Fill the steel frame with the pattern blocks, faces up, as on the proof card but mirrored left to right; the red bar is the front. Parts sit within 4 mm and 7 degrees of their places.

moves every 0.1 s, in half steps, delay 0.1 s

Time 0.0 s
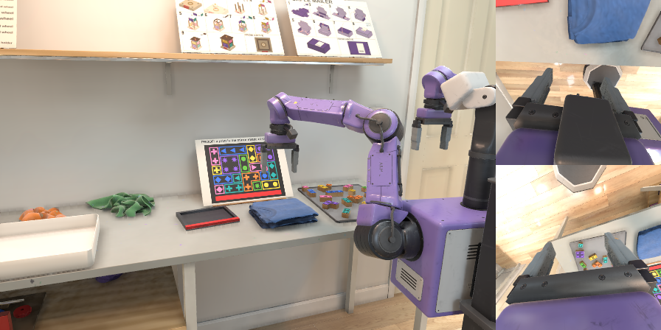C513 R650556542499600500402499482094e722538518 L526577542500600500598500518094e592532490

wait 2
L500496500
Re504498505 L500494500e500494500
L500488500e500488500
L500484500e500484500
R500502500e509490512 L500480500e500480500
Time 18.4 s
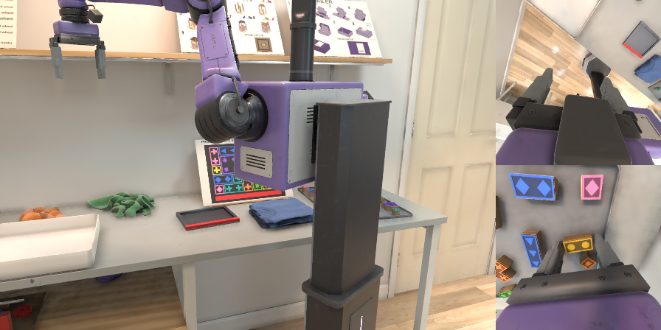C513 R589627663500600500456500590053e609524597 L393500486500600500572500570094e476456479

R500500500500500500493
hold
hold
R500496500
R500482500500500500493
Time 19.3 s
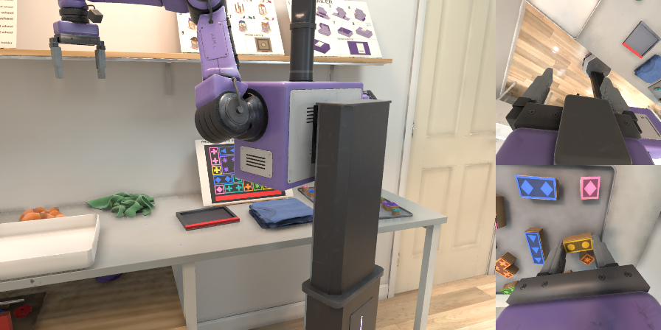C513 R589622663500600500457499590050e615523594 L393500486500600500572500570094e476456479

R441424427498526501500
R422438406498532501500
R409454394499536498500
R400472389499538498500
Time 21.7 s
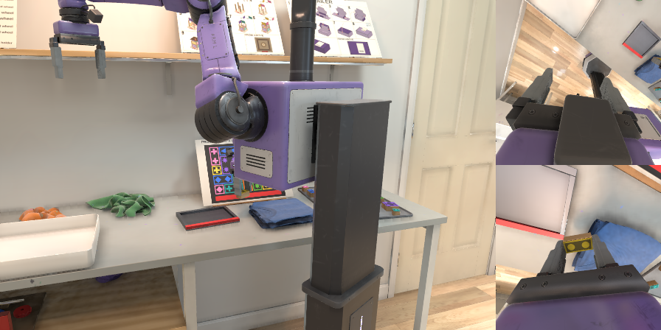C513 R490608577500600500567499574050e558517604 L393500485500600500572500570094e476456479

R366500418499538503500
R370506422499538503500
R377512428499536503500
R389526438499534503500
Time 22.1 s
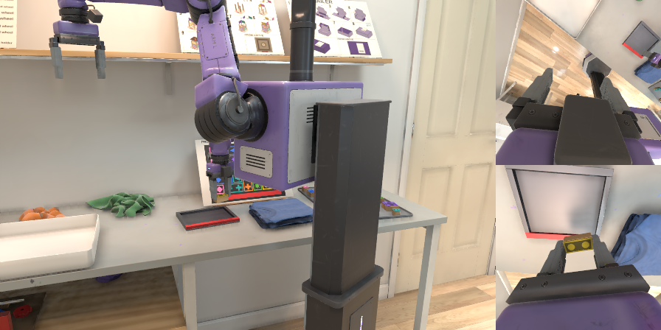C513 R470608565500600500581499559050e538522596 L393500485500600500572500570094e476456479

R406536447499530503500
R426544460500524500500
R446548472501518502500
R465546482
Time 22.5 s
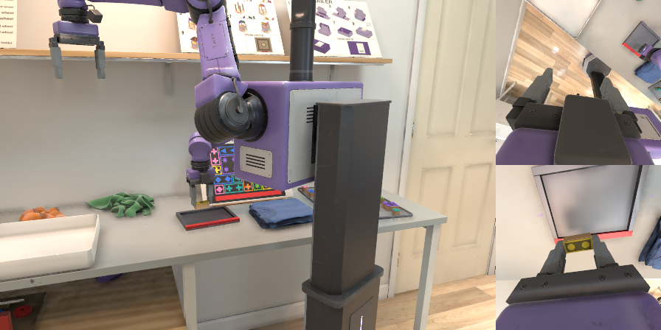C513 R455613558500600500589499545050e526528587 L393500485500600500572500570094e476456479

R478540489499506503500
R490528496
R495518498
R499508498500500500500
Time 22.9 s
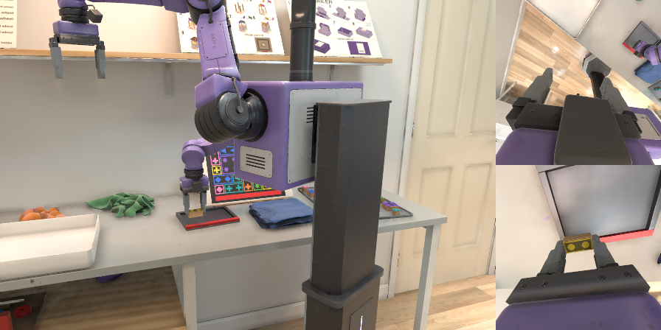C513 R452619556500600500591500542050e524532584 L393500485500600500572500570094e476456479

hold
hold
R500500500
hold
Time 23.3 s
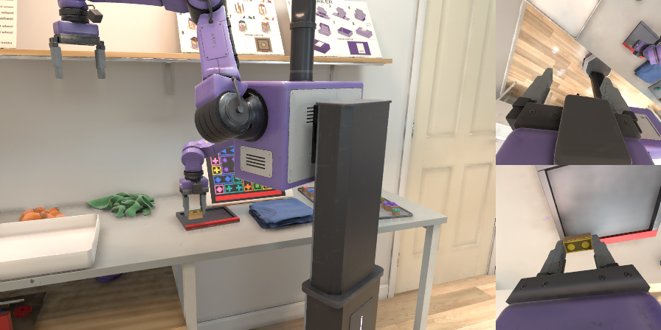C513 R451620556500600500591500542050e524532584 L393500485500600500572500570094e476456479

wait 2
R499502498
R497506499
R497512499
R499518498
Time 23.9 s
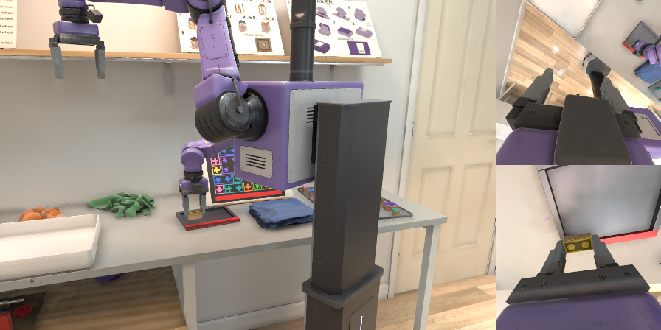C513 R451621556500600500591500542050e523533583 L393500485500600500572500570094e476456479

R499524498
R499528498
R499526498
R499522496
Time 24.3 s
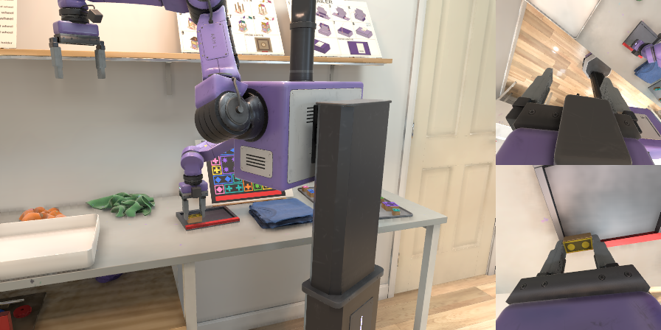C513 R451625555500600500591500542050e523535582 L393500485500600500572500570094e476456479

R499516496
R499510498
hold
hold
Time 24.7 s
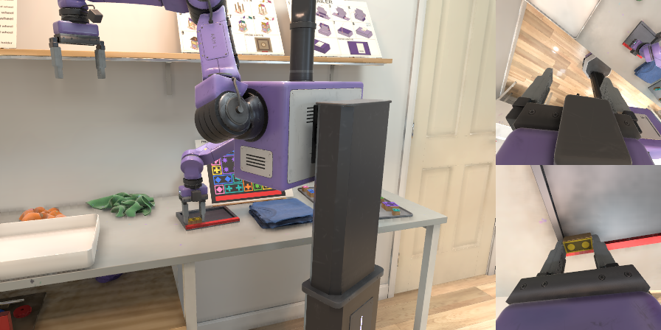C513 R451627555500600500591500542050e523536581 L393500485500600500572500570094e476456479

hold
R500500500500500500510
hold
hold
hold
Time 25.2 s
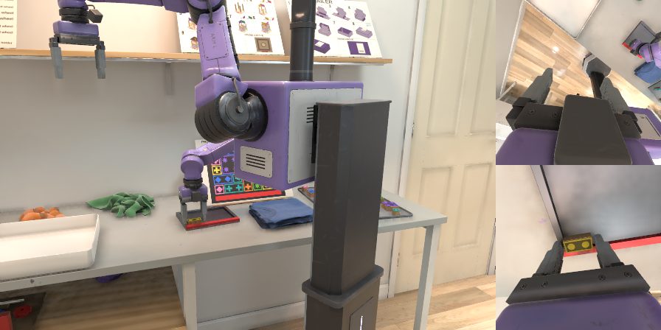C513 R451627555500600500591500542060e523537581 L393500485500600500572500570094e476456479

R500498500
R500486500
R504470500
R520452507500506500500
R543442517500512500500
R575442531500520500500
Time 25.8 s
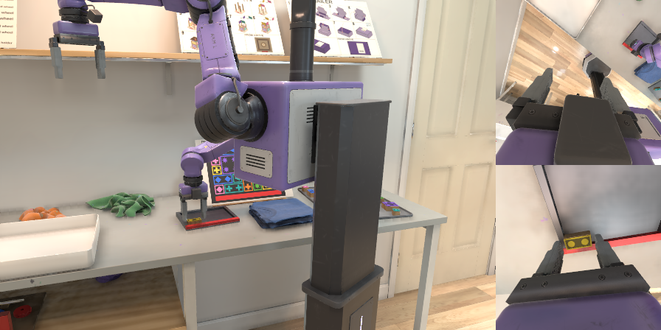C513 R452622555500600500591500541060e525533585 L393500485500600500572500570094e476456479

R602446541500526500500
R625458549499530498500
R639470552499532498500
R646484554499534498500
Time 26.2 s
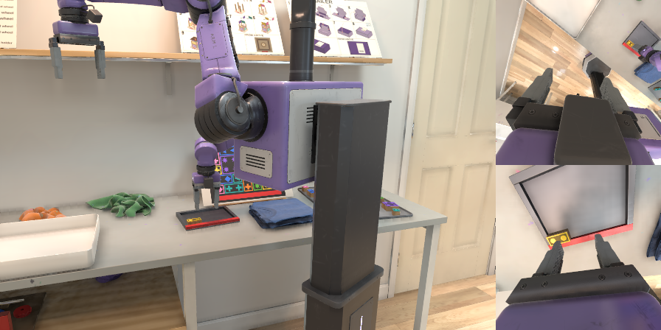C513 R467614561499600501596501529060e540526597 L393500485500600500572500570094e476456479

R646490554499534498500
R646496554499534498500
R646498554499534498500e652494536
R649500555499534498500
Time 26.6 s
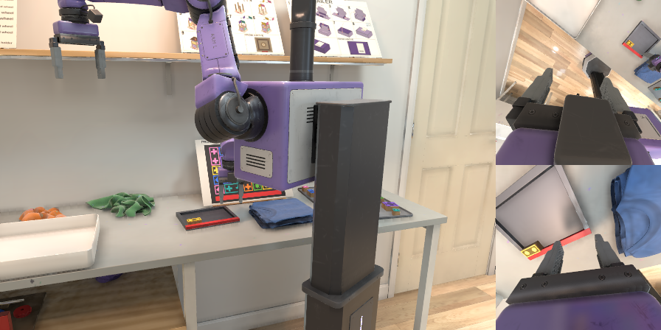C513 R489613570499600500599501511060e561523605 L393500485500600500572500570094e476456479

R649502555499534498500
R649502555499534498500
R646502554499534498500
R646502554499534498500
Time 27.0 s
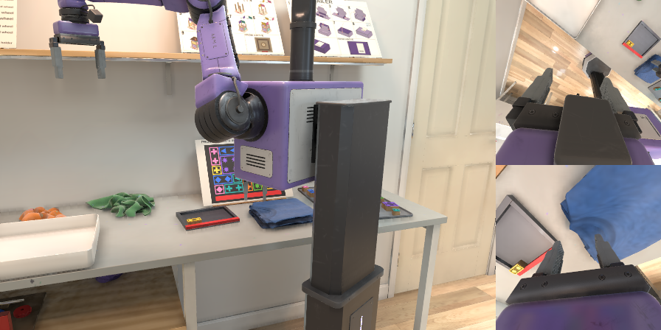C513 R512613578499600500600501493060e588523605 L393500486500600500572500570094e476456479

R646502554499534498500
R647500556499534498500
R647502556499534498500
R649502555501534497500
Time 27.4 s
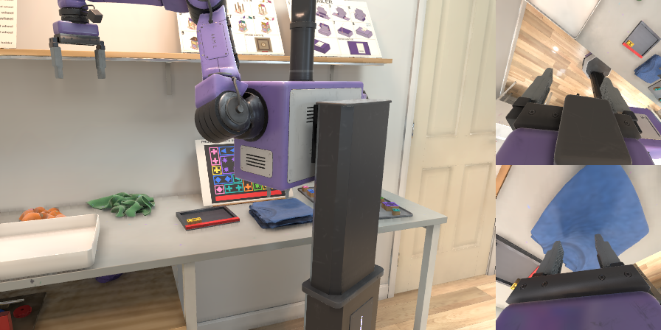C513 R535613586499600500597501475060e615523594 L393500485500600500572500570094e476456479

R648502553501534497500
R648502553501534497500e625516364
R646502554499534498500e600508368
R642506554499534498500
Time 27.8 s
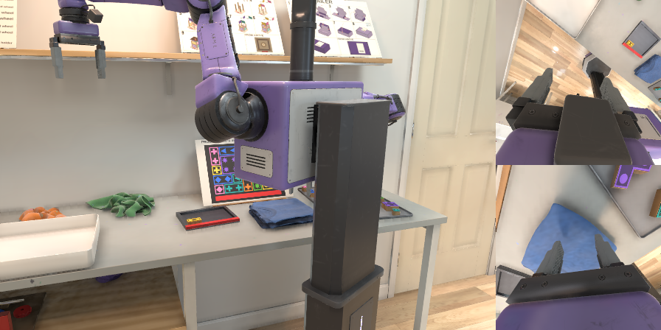C513 R557613594499600500591501458060e635526574 L393500485500600500572500570094e476456479

R634512550499532498500
R619520545501530497500
R601528537501526497500
R578534529501520497500
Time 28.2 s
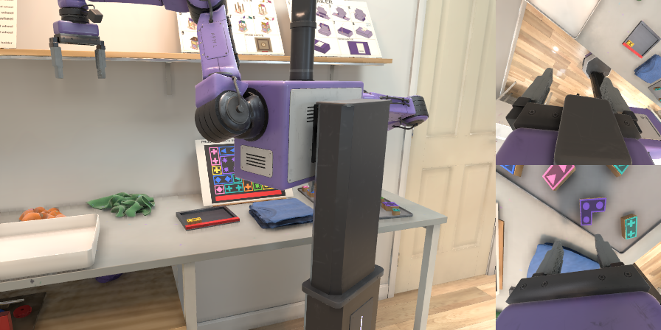C513 R577614602499600500582501443060e643527559 L393500485500600500572500570094e476456479

R558536520499514498500
R536534514500508500500
R521528509500506500500
R510520504
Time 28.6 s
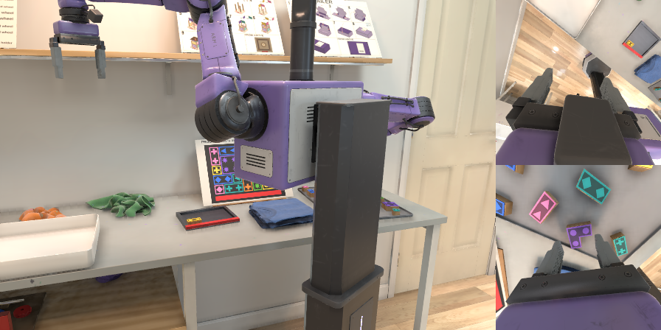C513 R586620605500600500578500437060e644527556 L393500485500600500572500570094e476456479

hold
hold
hold
hold
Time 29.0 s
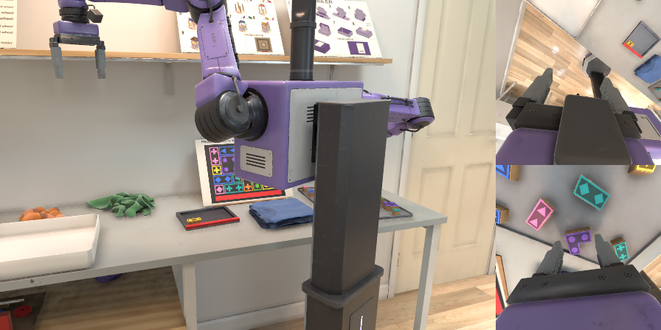C513 R587622605500600500577500436060e644528557 L393500485500600500572500570094e476456479

R499518498
R501534497
R501540497
R502532499
R500518500
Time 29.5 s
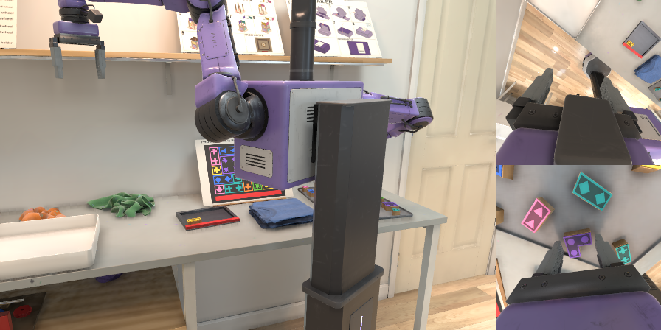C513 R587626605500600500577500436060e643529559 L393500485500600500572500570094e476456479

hold
hold
hold
hold
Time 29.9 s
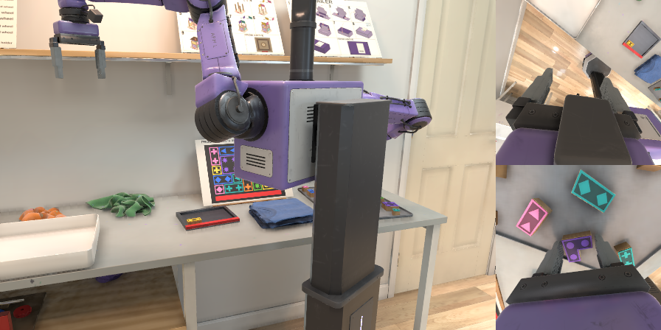C513 R587628605500600500577500436060e642529559 L393500485500600500572500570094e476456479

R500500500500500500493
hold
hold
R500500500500500500493
hold
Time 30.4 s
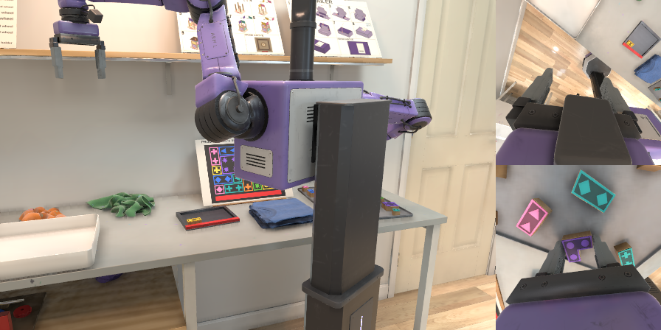C513 R587628605500600500577500436051e642529559 L393500485500600500572500570094e476456479

R500500500500500500493
R500496500
R500482500
R497464499500500500504
R488440496500496500500
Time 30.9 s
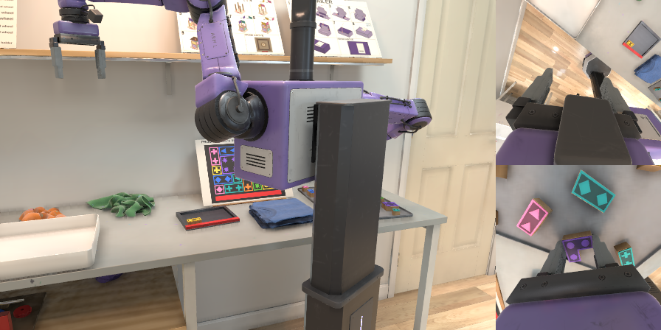C513 R587627605500600500577500436051e643529558 L393500486500600500572500570094e476456479

R469424493500492500500
R441418487500486500500
R411422482499478498500
R385438477499472498500
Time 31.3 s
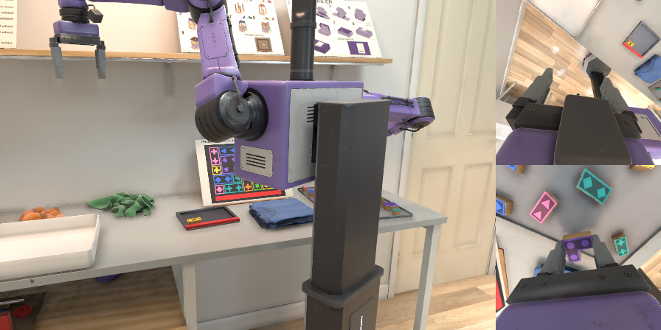C513 R582616604499600500580501440051e643527558 L393500485500600500572500570094e476456479

R369456473500470500500
R359474470500470500500
R354484470500470500500
R354492468500468500500
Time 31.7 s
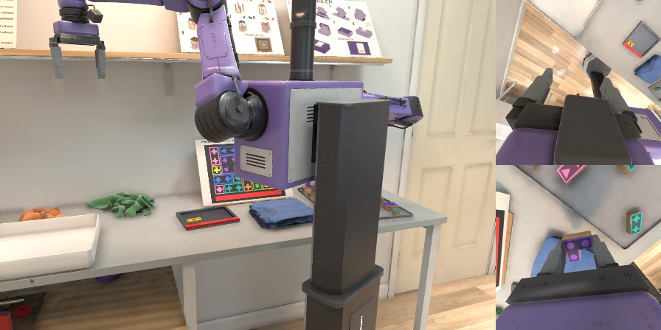C513 R562609600500600500588500453051e634526575 L393500485500600500572500570094e476456479

R352496468501468502500
R352498468499468503500
R353500470499468503500e352478599 Le500502500
R352500468499468503500e346482583
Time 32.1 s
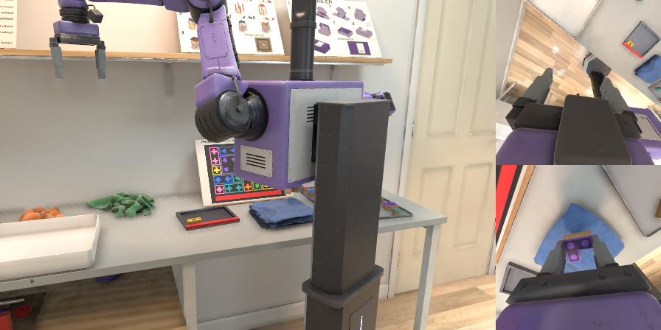C513 R539608596501600500595499469051e614522595 L393500486500600500572500570094e476456479

R352500468499468503500e344490568
R351498467499468503500e342492552
R352498468499468503500e342498537
R352498468501468502500
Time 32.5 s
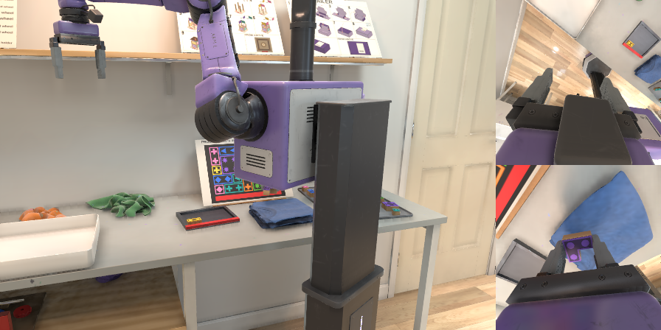C513 R519608592501600500599499483051e596521603 L393500486500600500572500570094e476456479

R352500468501470502500
R350500469501470502500
R350500469499470503500
R350500469499468503500
